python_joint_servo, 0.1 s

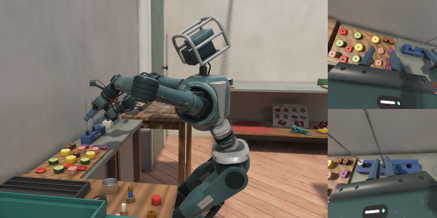R joints 98 23 -109 103 -151 61 93, 594 -15 874, 85 18 -50, 22 -98 1, 16. L joints 125 58 -114 121 -112 68 70, 515 237 964, 68 2 -73, 2 -100 -1, 46. Torso joints 258. Base. Camera -26 1418 1264, 17 -96 -21, -99 -17 0
right.servo_j([1.704, 0.394, -1.901, 1.795, -2.636, 1.071, 1.631])
right.gripper.move(0.016)
left.servo_j([2.173, 1.007, -1.982, 2.118, -1.947, 1.180, 1.215])
left.gripper.move(0.046)
torso.move(0.258)
base.move(0.000, 0.000, 0.000)

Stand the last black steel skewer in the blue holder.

right.servo_j([1.747, 0.452, -1.921, 1.929, -2.627, 1.121, 1.651])
left.servo_j([2.174, 1.007, -1.982, 2.117, -1.946, 1.180, 1.214])
